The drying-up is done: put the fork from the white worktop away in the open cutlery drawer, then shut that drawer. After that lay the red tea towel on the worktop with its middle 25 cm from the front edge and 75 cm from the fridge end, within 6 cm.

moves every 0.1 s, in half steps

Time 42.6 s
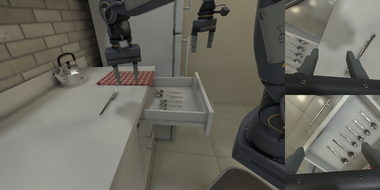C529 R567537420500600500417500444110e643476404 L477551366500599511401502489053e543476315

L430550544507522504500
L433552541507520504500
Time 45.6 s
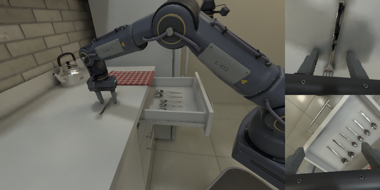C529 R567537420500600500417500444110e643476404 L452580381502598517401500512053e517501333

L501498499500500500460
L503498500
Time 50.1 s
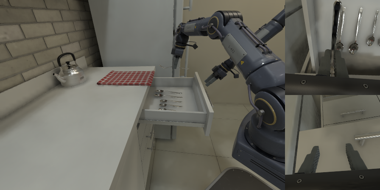C529 R596605460437576515473497404051e683501438 L545577469479598505477500403007e572511389

R487556505506490508500 L511604518
R493546505505492507500 L502608510
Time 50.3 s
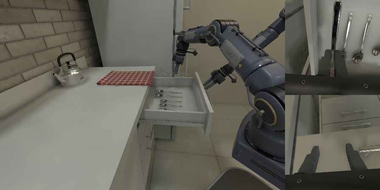C529 R595612460433573514477499403051e685510443 L547588472479598504480500402007e573518393

R493534502503494506500 L499606504
R496524502503496503500 L499598504
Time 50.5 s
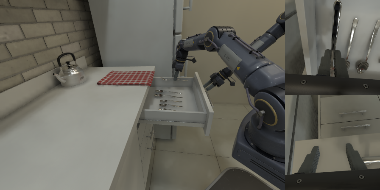C529 R594616461431571513480499402051e687516446 L547600473479598505480500402007e573524395

L499580501500500500500
R500502497501500501500 L499554501
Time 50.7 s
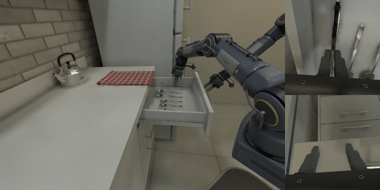C529 R594618461431571513481500402051e687518447 L547610473479598504480500402007e573530397

L500526500
R500498497
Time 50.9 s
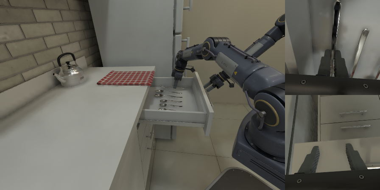C529 R594618461430571514481500402051e687518447 L547614474479598504480500402007e573532397

hold
hold
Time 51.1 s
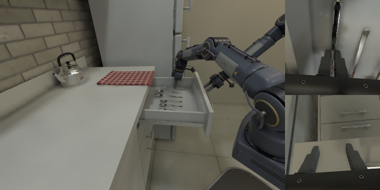C529 R594618461430571514481500402051e687518447 L547614474479598504480500402007e573532397

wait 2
R500498497 L498498496
L496498496
R498496496
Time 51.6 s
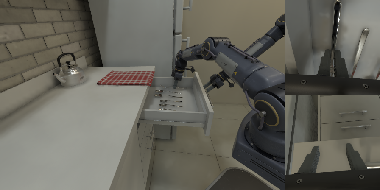C529 R594618461430571514481500402051e687518447 L546614474479598504480500402007e572532397

hold
R500498497
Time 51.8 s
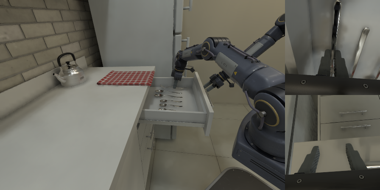C529 R594617461431571514481500402051e687518447 L546614474479598504480500402007e572532397

hold
L500500497
L500504497
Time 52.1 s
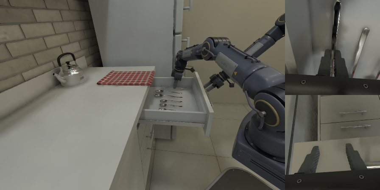C529 R594617461431571514481500402051e687518447 L546614474479598504480500402007e572532397

L498508496
L498510496
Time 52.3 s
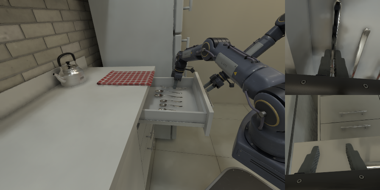C529 R594617461431571514481500402051e687518447 L546615474479598504480500402007e572533397

L500510497
L501508499
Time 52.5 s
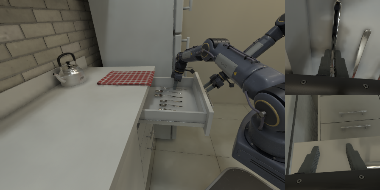C529 R594617461431571514481500402051e687518447 L546616473479598504480500402007e572534397

L500508497
L500510497
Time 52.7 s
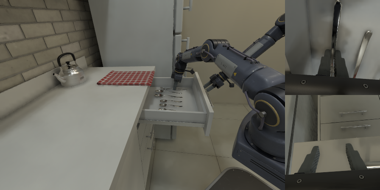C529 R594617461431571514481500402051e687518447 L546617474479598504480500402007e572534398

L500498497
hold
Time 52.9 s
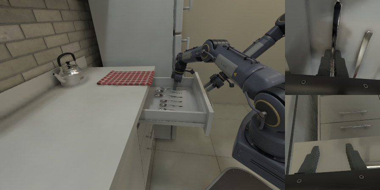C529 R594617461431571514481500402051e687518447 L546617474479598504480500402007e572535398

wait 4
L500498497500500500523
hold
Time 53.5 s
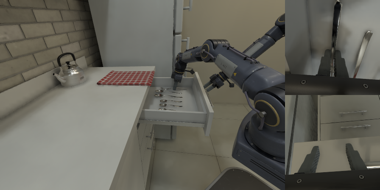C529 R594617461431571514481500402051e687518447 L546617474479598504480500402007e572535398

L498498496
hold
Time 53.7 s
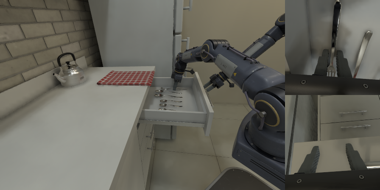C529 R594617461431571514481500402051e687518447 L546617474479598504480500402022e572534398

hold
hold
hold
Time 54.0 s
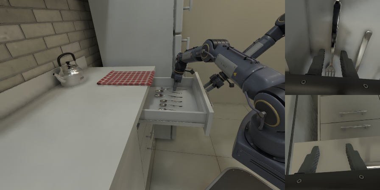C529 R594617461431571514481500402051e687518447 L546617474479598504480500402030e572534398

hold
L501480496
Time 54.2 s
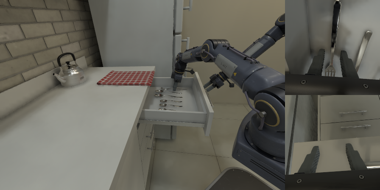C529 R594617461431571514481500402051e687518447 L546617473479598504480500402030e572534398

L500458494
L500436494501500501500
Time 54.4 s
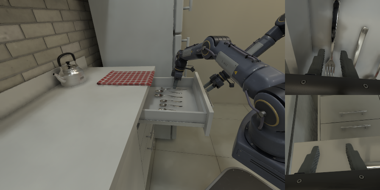C529 R594617461430571514481500402051e687518447 L546611473479598505480500402030e572531397

R497498497 L498424493500500503500
R483498501 L498412493500500503500
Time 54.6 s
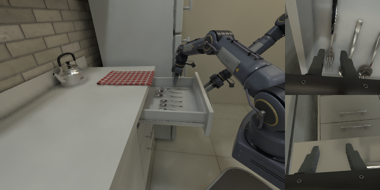C529 R593617461431571514481500402051e687518447 L546602473478597505480500402030e573526396

R466498504 L500408492
R454498506 L498408490500500503500
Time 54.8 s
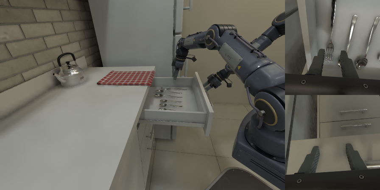C529 R589617462430571514481500402051e683518448 L546592472477597505480500402030e573521394

R448498509501500501500 L497408492500502503500
R433498512502500504500 L494406492500502503500
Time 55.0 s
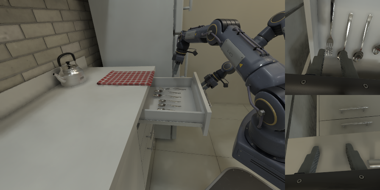C529 R583618463430570514481500402051e678518449 L546582472476597505479500402030e574516392

R412498517500500506500 L485412489500500503500
R397498517502500507500 L468422484502502504500
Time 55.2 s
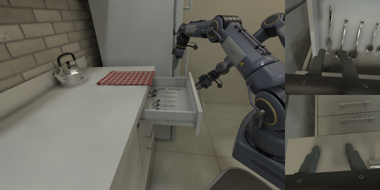C529 R573618465429569514481500402050e671520450 L544573471475597506479500402030e573513391

R390496519502500507500 L451430480502502507500
R390496519502500507500 L434452475502502507500
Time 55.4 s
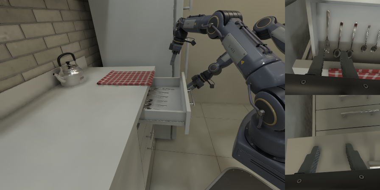C529 R561618467427567514481500402050e662523451 L538566468472596507478500402030e572509388

R389496521502500507500 L421472474502502507540
R390496519503500506500 L414490473502502507540
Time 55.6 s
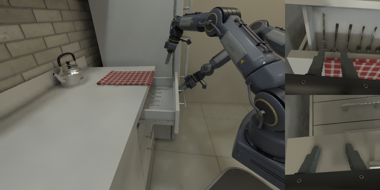C529 R549618470425565514481499402050e653526451 L529564466470595507477500403030e569507386

R390496519503500506500 L412498471502502507540
R390498519503500508500 L412502471502502507540
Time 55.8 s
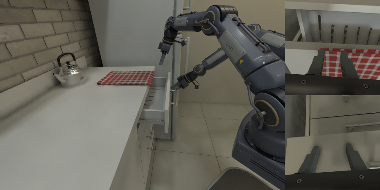C529 R537618472424563515481500402050e644530450 L519564463468594508476500403033e565505384

R393498519503500508500 L414502473503502508540
R393498519502500507500 L414502473503502508540
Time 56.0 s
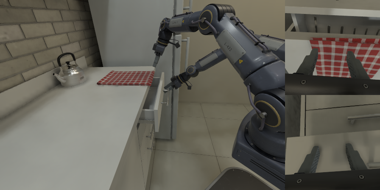C529 R525618474422561515481500402051e636536449 L509564460465593510476501403062e561504383

R399498519502500507500 L414502473500502508529
R412498517 L414504473500502508500
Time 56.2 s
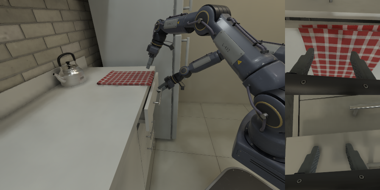C529 R514618476421559515481500402051e628543446 L500565458462592510475500403070e557504381

R426498513502502504500 L414504473503504508500
R445496510502502504500 L414504473503504508500
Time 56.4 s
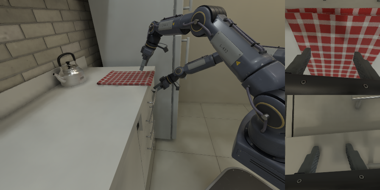C529 R507618478420558516481500402050e621549442 L490565455460591512473500404084e553505380

R468496506 L415506471502502507500
R508492500 L417514473
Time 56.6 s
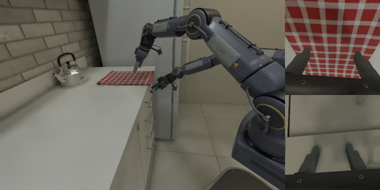C529 R504618478420558516481500402051e617552440 L480566452458590512473500404084e549506379

R546488491501500501500 L419520473502500504500
R576484488 L428524475
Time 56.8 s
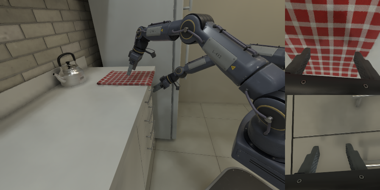C529 R510616477420557516480501402051e622548443 L471569449457589512473500404084e544510378

R594482480 L435524476
R601480478 L450522481
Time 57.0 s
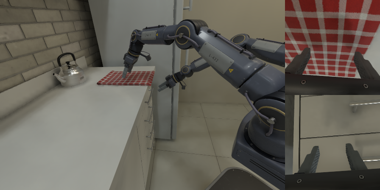C529 R521614475420557517480501402051e630541447 L464572447457589512473500404084e539513378

R601480478 L465516487
R581484482 L487506494
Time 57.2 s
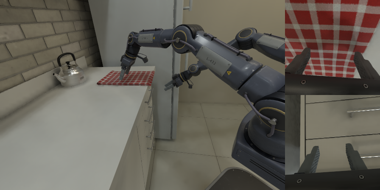C529 R532612473420557517480501402051e640534450 L461574446457589512473500404084e537517377

R560488487 L498500496
R534492493
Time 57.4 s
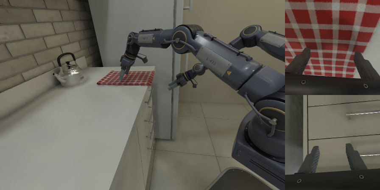C529 R537611472420557517480501402051e646531451 L461574446457589512473500404084e536517377

R513496495
hold
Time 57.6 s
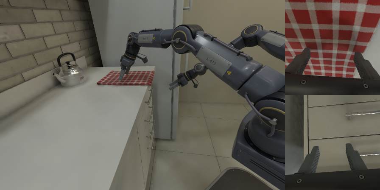C529 R538611472420557516481500402051e647531451 L461574446457589512473500404084e536517377

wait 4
L503498497
hold
hold
L503500497
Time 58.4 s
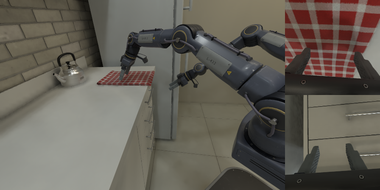C529 R537611472420557516481500402051e647531451 L461574446456589512473500404084e537517377

L504514496
L505526494
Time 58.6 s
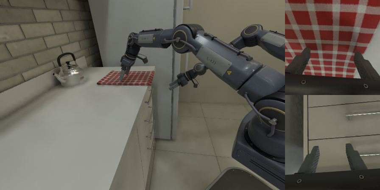C529 R537611472420557516481500402051e647531451 L461575446456589512473500404084e537516377

L507530493
L505526494
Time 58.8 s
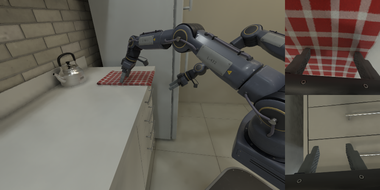C529 R537611472420557516481500402051e647531451 L462578445456589513473500404084e537516377

L505522494
R500500500 L504518493
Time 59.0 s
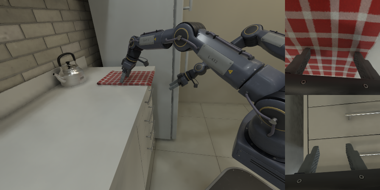C529 R538611472420557516481500402051e647531451 L462578445455588513473500404084e538515377

L501514487
L495512476
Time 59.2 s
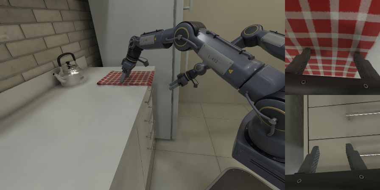C529 R538611472420557516481500402051e647531451 L462578445455589513472500404084e538515377

L488512459500500497500
L480510444
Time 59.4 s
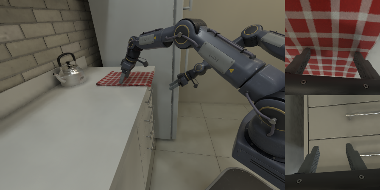C529 R538611472420557516481500402051e647531451 L461578441455589513472500404084e537512375

L473508429
R501498499 L465508414
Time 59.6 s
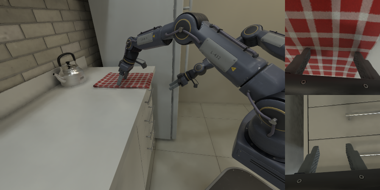C529 R538611472420557516481500402051e647531451 L458578434456589513472500404084e536507371

L462508405
L458508397
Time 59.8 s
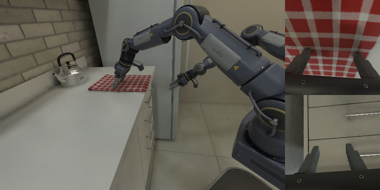C529 R538611472420557516481500402051e647531451 L454578425456589513472500404084e535503365

L460506396
L460506393
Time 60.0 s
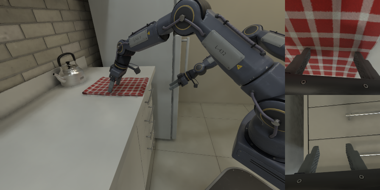C529 R538611472420557516481500402051e647531451 L449578414456589513472500404084e532499359

L458508397
L458508397
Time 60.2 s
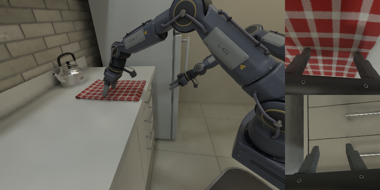C529 R538611472420557516481500402051e647531451 L445578403456589513472500404084e530497353

L460508396
L460508396
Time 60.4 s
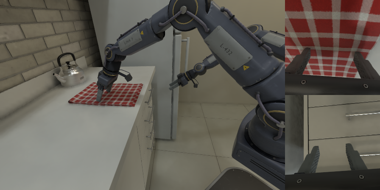C529 R538611472420557516481500402051e647531451 L441578393456589513472500404084e528495347

L460508393
L458506394
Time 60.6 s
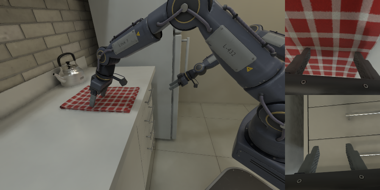C529 R538611472420557516481500402051e647531451 L436578382456589513472500404084e526494341

L458506394
L460506396
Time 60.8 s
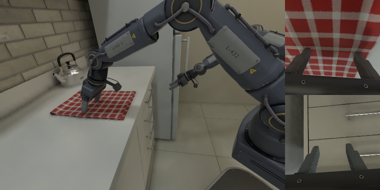C529 R538611472420557516481500402051e647531451 L431578371456589512472500404084e523494335

L461506397
L460506393
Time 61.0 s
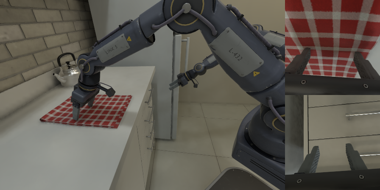C529 R538611472420557516481500402051e647531451 L427578360456589512472500404084e521495330

L460506396
L460506398
